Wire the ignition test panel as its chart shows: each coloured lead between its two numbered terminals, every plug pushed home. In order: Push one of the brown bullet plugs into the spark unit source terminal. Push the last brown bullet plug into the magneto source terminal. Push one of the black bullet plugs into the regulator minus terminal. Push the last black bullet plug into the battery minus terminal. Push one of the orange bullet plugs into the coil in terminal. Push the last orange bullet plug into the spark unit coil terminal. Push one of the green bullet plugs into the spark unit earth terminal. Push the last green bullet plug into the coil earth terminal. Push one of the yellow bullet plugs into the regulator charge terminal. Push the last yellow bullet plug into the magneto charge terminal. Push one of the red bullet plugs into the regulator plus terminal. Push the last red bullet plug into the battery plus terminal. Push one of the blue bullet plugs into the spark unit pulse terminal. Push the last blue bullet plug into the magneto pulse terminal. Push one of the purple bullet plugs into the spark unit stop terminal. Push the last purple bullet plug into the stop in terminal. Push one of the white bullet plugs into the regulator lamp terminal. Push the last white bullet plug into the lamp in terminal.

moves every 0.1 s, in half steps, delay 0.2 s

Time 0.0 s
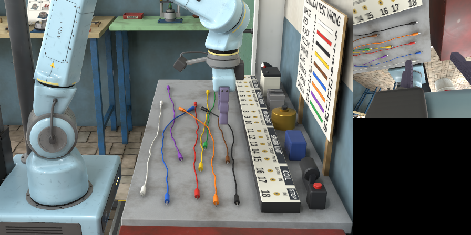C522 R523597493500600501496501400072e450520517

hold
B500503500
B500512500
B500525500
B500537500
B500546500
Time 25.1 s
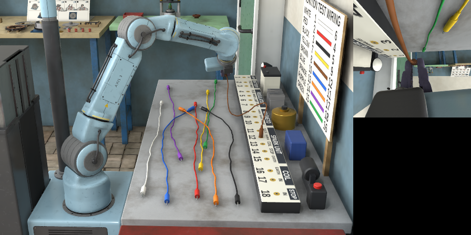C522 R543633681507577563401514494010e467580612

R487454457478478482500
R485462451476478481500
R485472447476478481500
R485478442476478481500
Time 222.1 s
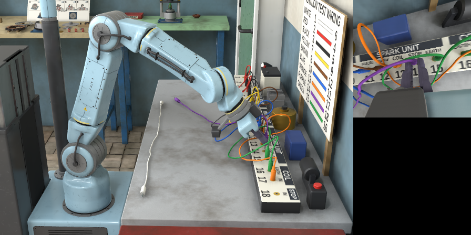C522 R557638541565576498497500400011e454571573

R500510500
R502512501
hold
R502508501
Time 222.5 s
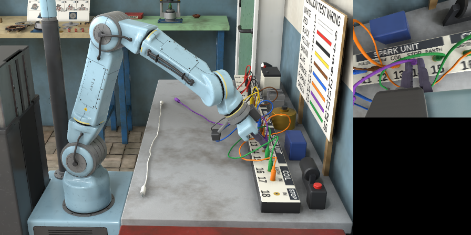C522 R557640541566575498496500400011e455571573

hold
hold
R501508503
R501514503
R502520501
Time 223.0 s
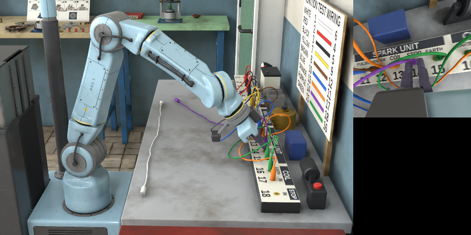C522 R557641541566575498496500400011e455571573

R502524501
R502524501
R501518503
hold
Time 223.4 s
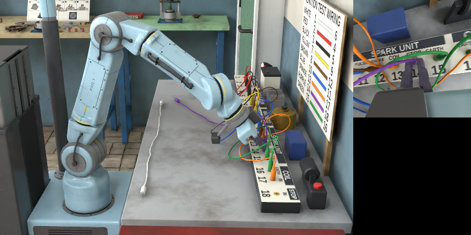C522 R557643541566575497496500400011e455571572

hold
R501510503
R501504503
R501500503
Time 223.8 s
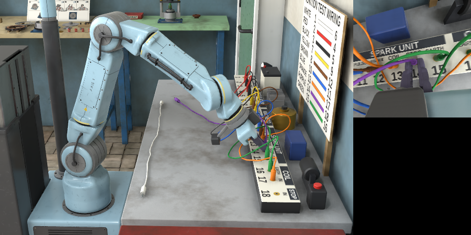C522 R557643541567574497496499400011e455571572

R501498503
hold
hold
R501498503500500500510
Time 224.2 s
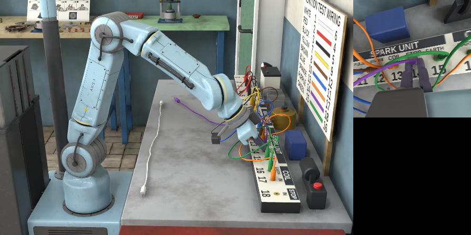C522 R557643541565576497496500400011e455571573

hold
hold
hold
R499500502
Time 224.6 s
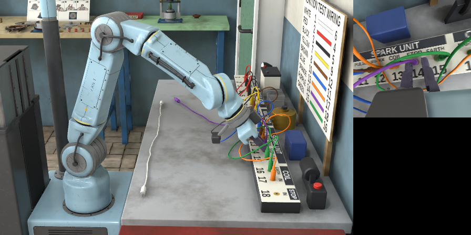C522 R557642541565576497496500400021e455571573

R498500504
R490496506
R481490506
R469476504
R456458502
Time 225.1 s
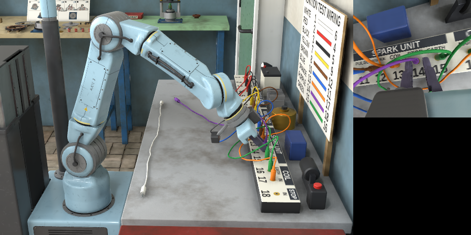C522 R556642542565576497496500400021e454571573

R446440503504502505500
R444430504510508515500
R442430512513514523500
R442438528516516526500
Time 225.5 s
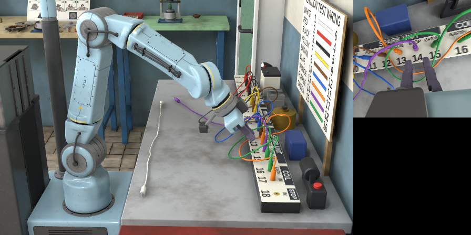C522 R547633543565576498496501400021e444568576

R448454547519516528500
R457474568519516528500
R466492582518516530500
R471506584518516530500
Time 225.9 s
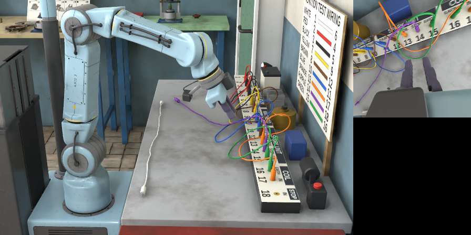C522 R535620549550587501483511402021e434567578

R477512587518518530500
R478512590518518530500
R478514590519516528500
R477516587519516528500
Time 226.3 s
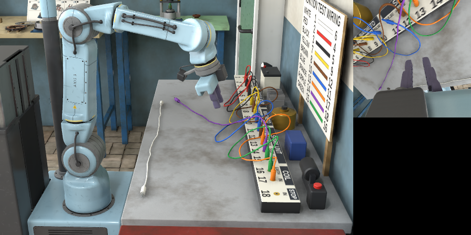C522 R528620566530595508468518407021e432566580

R476516589518516530500
R478514590518516530500
R478514590519516528500
R478514588519516528500
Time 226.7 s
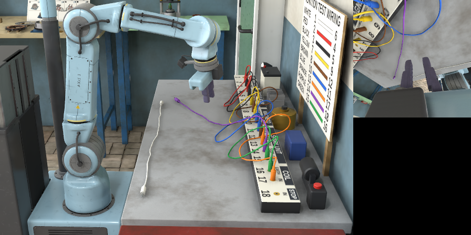C522 R522623586511598518452521415021e435567581

R477514587519516528500
R476514589519516528500
R477514587519516528500
R478516588519518528500
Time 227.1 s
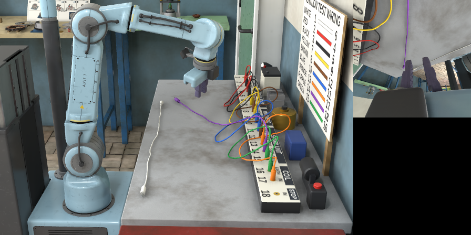C522 R517626605494595531437521425021e439567583

R477516587519518528500
R476514589519516528500
R477516587519516528500
R478520585519516528500
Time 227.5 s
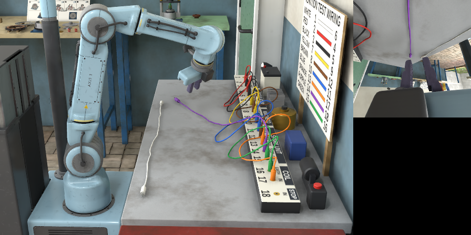C522 R511629624479587545424515437021e444568585

R479528579518516525500
R482536568517516523500
R487540545513512518500
R495538522508506511500
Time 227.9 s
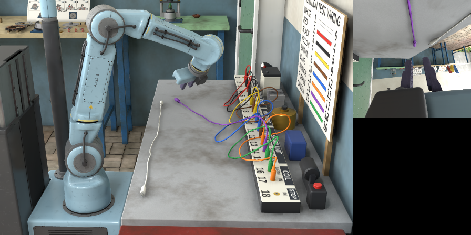C522 R506633643469574559415506448021e449569588

R499528506504502505500
R500514500
R501504498
hold
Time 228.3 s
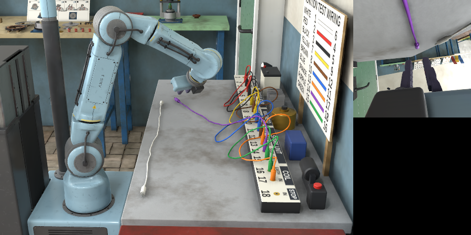C522 R504641649466567566412501453021e453570589

hold
hold
R492508511500502500500
R482516525500504500500
R478524534500506500500
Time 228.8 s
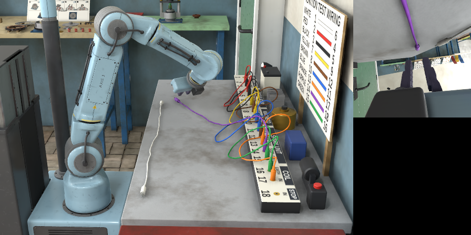C522 R504641649466567566412501453021e454570589

R478528534500506500500
R482528525500504500500
R491526513
R497522505500502500500
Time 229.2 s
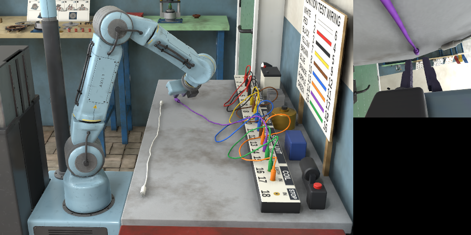C522 R500646655468567567410501457021e453570591

R499514502
R498508499
R500506500
hold
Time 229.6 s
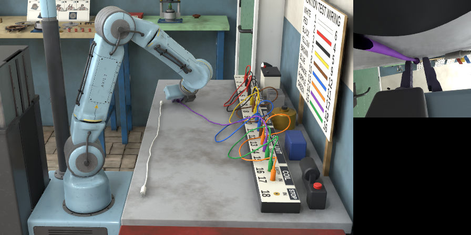C522 R499651657469567568409501458021e454571592

hold
R500506500500500500479
hold
hold
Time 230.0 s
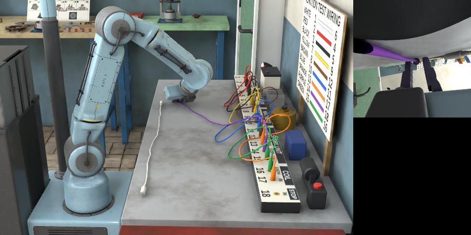C522 R499651657469566568409500458021e454571592

hold
hold
hold
R502502501
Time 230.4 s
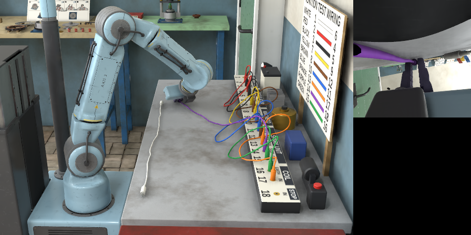C522 R499651657468566568409500458011e454571592

R502490501499500497500
R502472496497498496500
R502446488495496493500
R506430476492494489500
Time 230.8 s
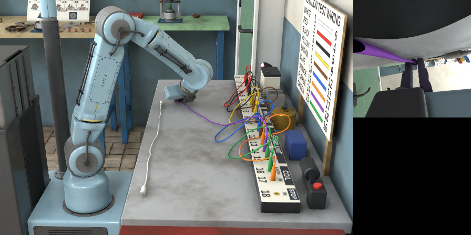C522 R499650657469566568409501458011e454571592

R509428453490490485500
R514436431487488482500
R514454413486486479500
R515470402486486479500
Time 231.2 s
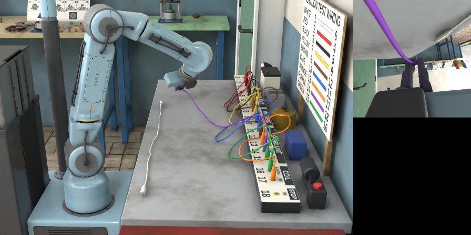C522 R500636651471573562412505453011e445568588

R517480398485486481500
R518486397485486481500
R517488394484486478500
R517486394484486478500
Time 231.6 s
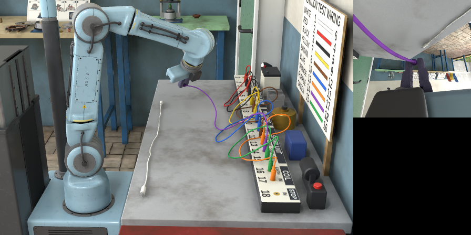C522 R503628630478583552419514444011e438567584

R518486392483486480500
R518488392485486481500
R517488394486486479500
R517486394486486479500
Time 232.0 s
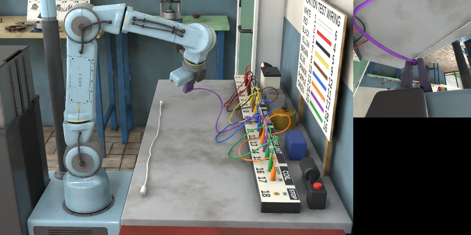C522 R508625607487591540428519434011e433566582

R517486394484486478500
R517488394484488478500
R517486394484488478500
R517488394485486481500
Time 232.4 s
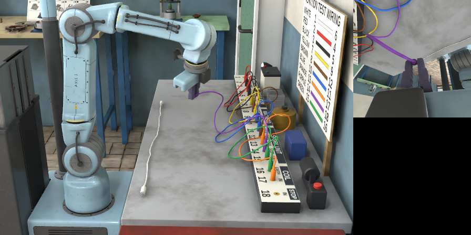C522 R511622584498595530438523425011e432566580

R517488394485486481500
R517488394484486478500
R517486396484486478500
R519486395486488479500
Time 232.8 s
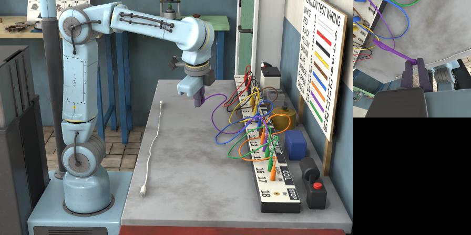C522 R515619561511597520450523416011e433566578

R519488395486488479500
R517488396484488478500
R517486396484486478500
R517486396486486479500
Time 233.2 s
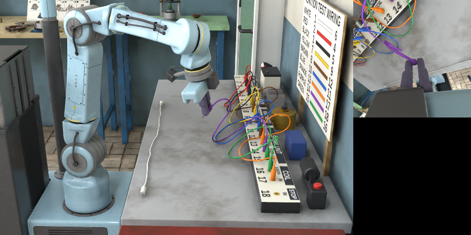C522 R519616538525596512462521410011e438567576

R519490395486488479500
R524490395487488477500
R529494398487488477500
R536500401486488479500
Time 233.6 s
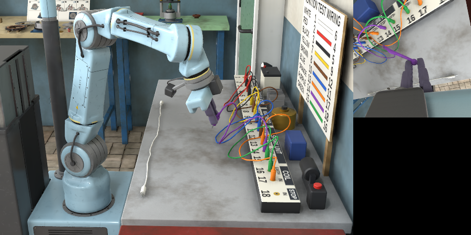C522 R523613515539592505475515404011e445569570

R549516415484488478500e554524454
R566532431485486476500
R579548458487486477500
R580560477488490480500
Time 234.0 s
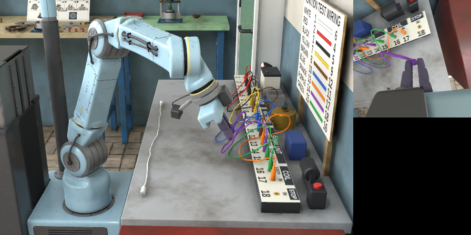C522 R531613493553585500487508401011e456573560

R577562491491494486500
R567560497495496493500
R549554501
R532546503501500498500
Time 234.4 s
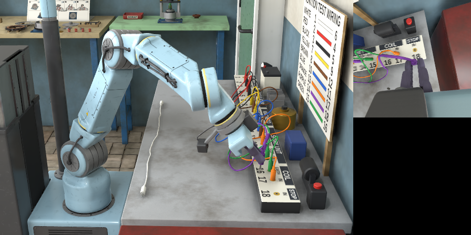C522 R548625487564577498496501400011e466579553

R517530502
R506518501
hold
R502504501
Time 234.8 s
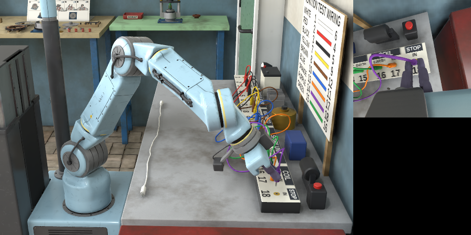C522 R555634487565576498497500400011e471582550

hold
hold
hold
R499508502
R501514503
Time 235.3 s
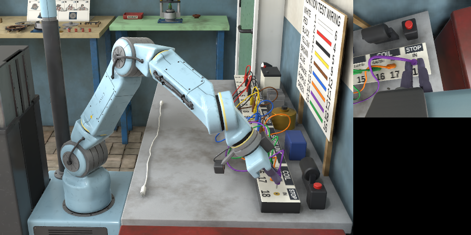C522 R556635487565576498497500400011e472583550

R502514501
R500514500
R498512499
R500510500
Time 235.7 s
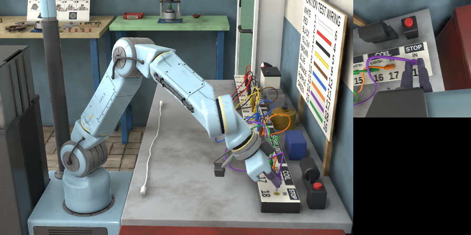C522 R556638487565576498497500400011e472583550

R500512500
R499514502
R499512502
hold
